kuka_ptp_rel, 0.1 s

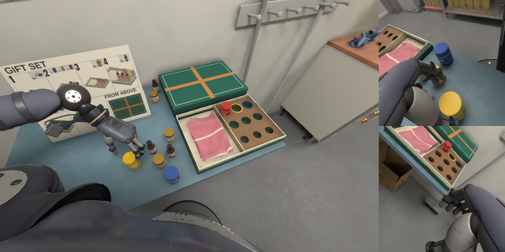R joints 134 125 -102 125 109 -96 -36, 267 -440 204, 0 0 -100, 71 71 0, 66, tips 15 6 125, 21 87 126, 4 87 125, -13 87 122, -28 89 109. L joints 63 95 -78 132 121 -65 -54, 259 274 102, -26 -3 -96, -11 99 0, 67, tips 15 -6 124, 24 -88 126, 6 -88 125, -10 -40 66, -21 -39 59. Torso joints 729. Base. Head 14 55. Camera 119 18 550, 56 14 -82, 24 -97 0

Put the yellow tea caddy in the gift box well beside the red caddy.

R: PTP_REL {A1 0.01, A2 0.09, A3 0.09, A4 0.05, A5 0.04, A6 -0.07, A7 -0.02}
R: GRIP(65.4)
L: PTP_REL {A1 -0.10, A2 0.18, A3 -0.13, A4 0.05, A5 -0.03, A6 0.12, A7 -0.24}
L: GRIP(67.5)
